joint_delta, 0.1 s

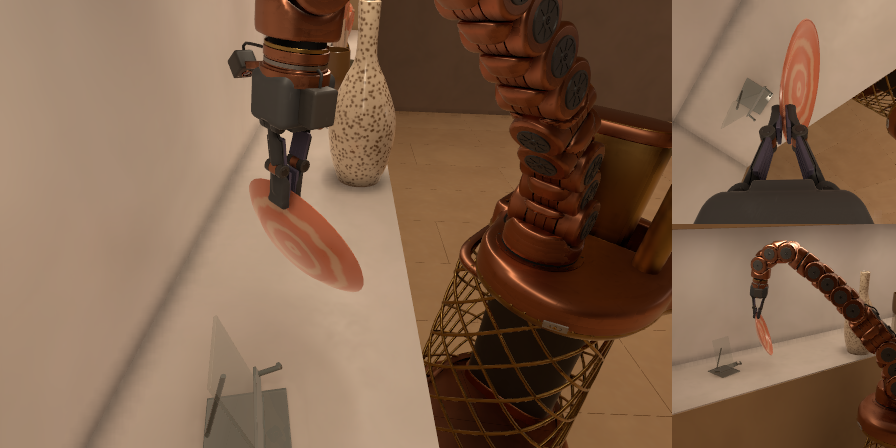R joints 2 14 4 3 -10 39 75, 647 -117 242, 9 -6 -99, -100 -4 -9, 4. Torso joints 585. Camera 900 225 469, -59 -60 -54, -73 69 3

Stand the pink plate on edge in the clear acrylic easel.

R479496521500519492567497
